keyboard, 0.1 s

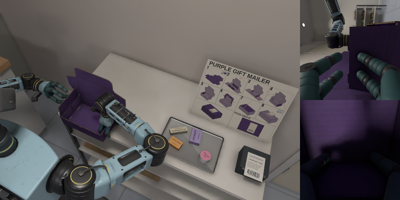R -164 1013 590, -1 100 1, 44 0 90, 66, tips 18 -41 131, 19 41 131, -19 41 131, -19 -41 131. L -384 890 691, 90 -4 -43, 3 100 -2, 25, tips 18 21 131, 19 -21 131, -19 -21 131, -19 21 131. Base. Camera 1029, 3 80 61, 100 -3 0

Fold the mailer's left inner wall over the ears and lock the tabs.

L> a1 f10 w1 l1
